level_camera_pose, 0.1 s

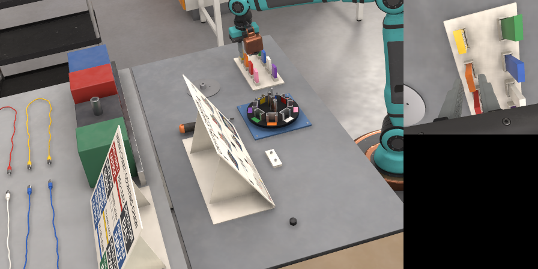R 46 1105 1885, 0 100 0, 97 0 25, 25. Camera 2041, -7 62 78, 99 12 0
R512776721500600500597500525025

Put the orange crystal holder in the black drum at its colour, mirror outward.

R511778721500600500597500525025
